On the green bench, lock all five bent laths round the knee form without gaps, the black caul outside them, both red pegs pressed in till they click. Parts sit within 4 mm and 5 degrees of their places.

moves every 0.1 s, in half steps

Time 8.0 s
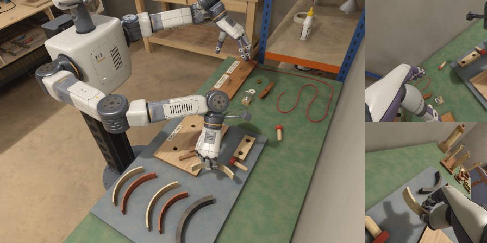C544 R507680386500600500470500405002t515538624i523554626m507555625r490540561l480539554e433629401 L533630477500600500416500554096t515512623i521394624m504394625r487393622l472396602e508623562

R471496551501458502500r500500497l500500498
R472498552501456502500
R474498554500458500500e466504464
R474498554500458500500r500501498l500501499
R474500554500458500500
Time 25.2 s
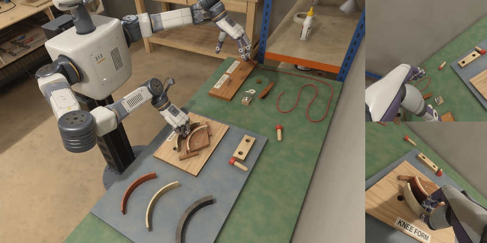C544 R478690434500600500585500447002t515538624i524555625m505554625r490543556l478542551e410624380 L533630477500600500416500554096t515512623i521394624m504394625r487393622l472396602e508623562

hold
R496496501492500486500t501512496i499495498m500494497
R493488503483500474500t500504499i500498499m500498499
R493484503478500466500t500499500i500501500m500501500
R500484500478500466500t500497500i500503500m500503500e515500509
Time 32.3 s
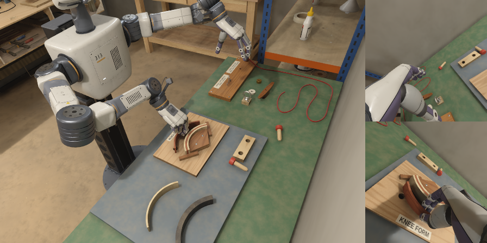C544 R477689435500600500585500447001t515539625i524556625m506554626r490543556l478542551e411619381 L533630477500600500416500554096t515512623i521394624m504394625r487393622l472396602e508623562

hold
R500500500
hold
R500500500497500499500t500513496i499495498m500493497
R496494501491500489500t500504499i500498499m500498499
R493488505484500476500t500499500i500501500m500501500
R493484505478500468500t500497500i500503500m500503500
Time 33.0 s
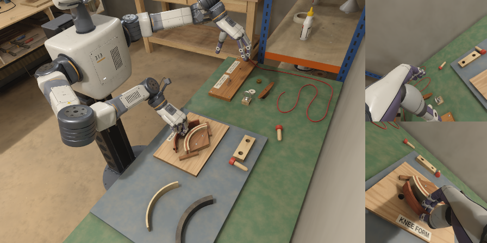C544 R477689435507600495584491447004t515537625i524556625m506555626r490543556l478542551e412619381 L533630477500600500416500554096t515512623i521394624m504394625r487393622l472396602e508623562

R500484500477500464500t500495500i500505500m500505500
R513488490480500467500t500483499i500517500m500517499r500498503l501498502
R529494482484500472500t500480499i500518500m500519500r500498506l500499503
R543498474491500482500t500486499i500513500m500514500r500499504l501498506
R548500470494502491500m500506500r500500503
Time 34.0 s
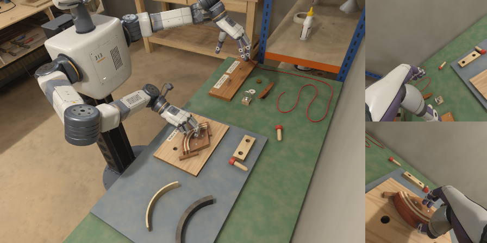C544 R488686428532593480578462450044t515517624i524575625m506575625r490541564l479539558e414621383 L532630477500600500416500554096t515512623i521394624m504394625r487393622l472396602e508623562

Rr500500502
Rt499502500
R497488499502498506500t500501500i500495500m500495500r500499501
R488464498507498512500
R477450479511498517500i500495500m500495500
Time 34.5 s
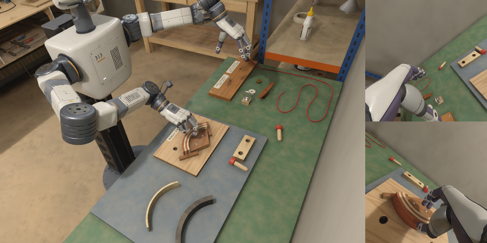C544 R487683428529594482580466450039t515517624i524572625m506572625r490540566l479539560e413618382 L533630477500600500416500554096t515512623i521394624m504394625r487393622l472396602e508623562

R464458448512498519500t500501500i500499500m500499500
R456478418511498517500t500506499i500498499m500498499l500500499
R454494402510498513500t500505500i500497500m500497500l500501500
R453502394507498512500t500505500e383490456
R454504391506500510500t500503501e388492468
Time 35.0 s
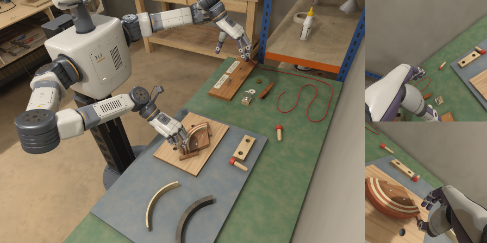C544 R475678408516598490584482449030t515523624i524568625m506568625r490540566l479540560e390612372 L533630477500600500416500554096t515512623i521394624m504394625r487393622l472396602e508623562

R455504393506500510500t500504500
R453504394506500510500t500505499i500497499m500497499l500500499
R455504393506498510500t500501500i500499500m501500500l500499500
R455504393506500510500t499501500i500501500m500501500
R456506397506500510500
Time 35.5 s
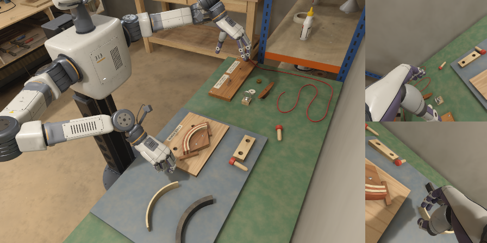C544 R464679383507600496585492449026t515526624i524567625m507567625r490540566l479539560e366613368 L532630477500600500416500554096t515512623i521394624m504394625r487393622l472396602e508623562

R458504401504500509500i500501500e436502502
R461504410504498509500
R466506421503498507500
R473516440505500507500
R484528459
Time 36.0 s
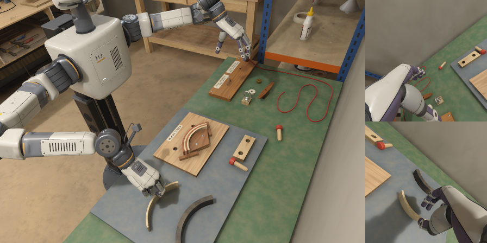C544 R456682364501600500586500449026t515527624i524567625m506568625r490540566l479539560e353615368 L532630477500600500416500554096t515512623i521394624m504394625r487393622l472396602e508623562

R491530478
hold
R499504498498500501500
hold
hold
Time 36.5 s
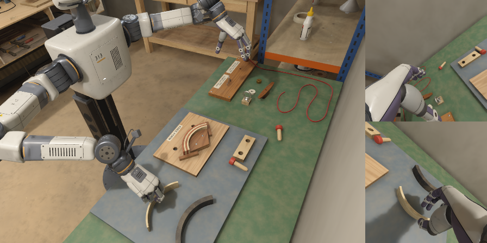C544 R455685362500600500586500449026t515527624i524567625m506568625r490540566l479539560e353616368 L533630477500600500416500554096t515512623i521394624m504394625r487393622l472396602e508623562

R500522500t500504500i500496500m500495500
R500540500
R500548500t500504500i500496500m500495500
R503536501500498500500t500504500i500496500m500495500
R500522500i500496500m500495500
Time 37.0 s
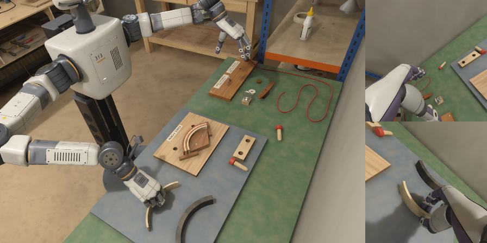C544 R455693362500600500586500450015t515532624i524562625m506561625r490540566l479539560e355618368 L533630477500600500416500554096t515512623i521394624m504394625r487393622l472396602e508623562

R500510500t500504500i500495500m500495500
Rt500504500i500495500m500495500
R500500500t500504500i500495500m500495500
Rt500504500i500495500m500495500
Rt500504500i500495500m500497500
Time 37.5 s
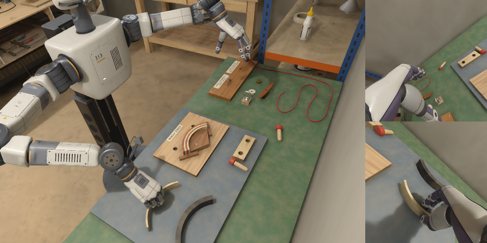C544 R455694362500600500586500450005t515536624i524556626m506555626r490540566l479539560e355619368 L533630477500600500416500554096t515512623i521394624m504394625r487393622l472396602e508623562

Rt500499500i500495500m500500499
R500488500t501506498i499498499m500497498l500500499
R500468500t501512496i498496498m500494497r500500497l501500498
R504442509t502518494i498495497m499492497l501500497e493478503
R507426527i498494497r500500497e497472503
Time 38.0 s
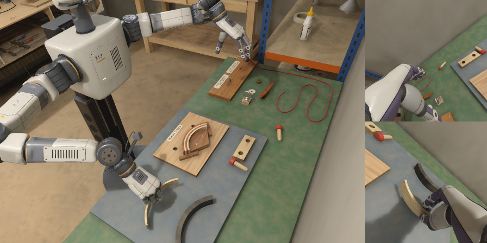C544 R455686363500600500586500450002t515537624i523554625m506554625r490540563l479539557e354617368 L533630477500600500416500554096t515512623i521394624m504394625r487393622l472396602e508623562

R516434556i499492497m499492496r500500497l501500497e512472502
R524460587500502500500r500500497e537478500
R531488610l501501498
R535498619r500500497l500500498
R536502621500502500500
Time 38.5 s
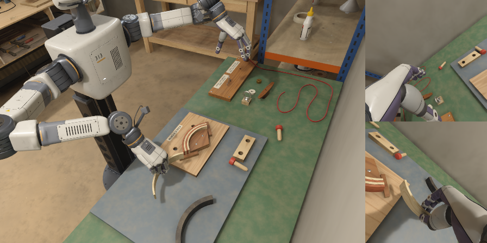C544 R462679386500600499586500449002t515537624i524554625m506554625r490540560l479539554e363612368 L533630477500600500416500554096t515512623i521394624m504394625r487393622l472396602e508623562

R535500619t501516494r500501497l500500498
R533500620503502501500e601478515
R534498622
R533498620r499501499l500501499
R533500620500502500500
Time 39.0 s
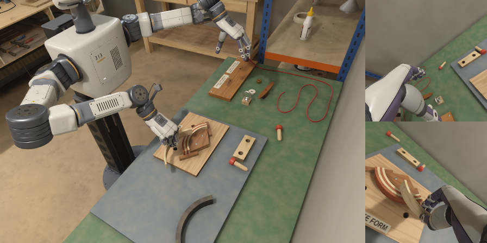C544 R470679415500600500585500448002t515537624i524554625m506554625r490541557l479540552e387607372 L533630477500600500416500554096t515512623i521394624m504394625r487393622l472396602e508623562

R533502614
R530506607r500501499l500501499
R524520585
R516540556e564518535
R509552527e538524519
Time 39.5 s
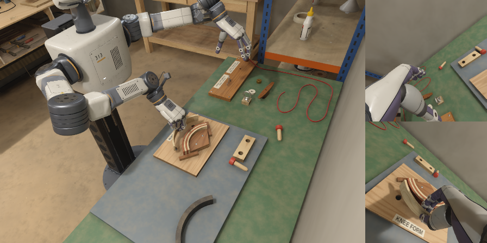C544 R476684435500600500585500447002t515537624i524554625m506554625r490542556l478541551e410609382 L533630477500600500416500554096t515512623i521394624m504394625r487393622l472396602e508623562

R503548507
R500534500
R500516500
hold
hold
hold
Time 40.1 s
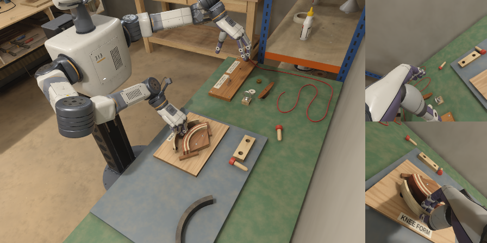C544 R476690436500600500585500447002t515537624i524554625m506553625r490542556l478541551e412612383 L533630477500600500416500554096t515512623i521394624m504394625r487393622l472396602e508623562

R496494501490502487500t501512496i498494498m500495498r500501500l500501500
R493488503483502474500t500504499i499498499m500498499l500501500
R493484505478500466500t500499500i500501500m500501500r500499500l500499500
R500484500479500465500t500497500i500503500m500503500r500499500l500499500
R514488492480500467500t500495500i500505500m500505500
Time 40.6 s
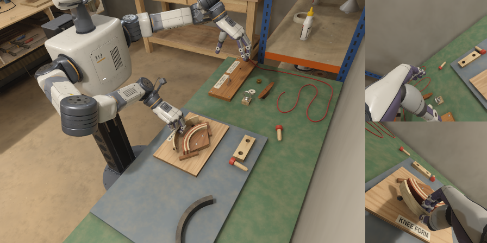C544 R476687436519597488582477448005t515535625i524555626m506555625r490541556l478541551e415613385 L533630477500600500416500554096t515512623i521394624m504394625r487393622l472396602e508623562

R527494482482500473500t500483499i501519500m500517499r500500503l501498502
R542498475489500483500t500479499i500519500m500520499r500499504l501499505
R546500471t500486500m500515500r500499507l501499504
R542498470t500496500i500516502
R527502481500500500500i500504500r500500504l500500502
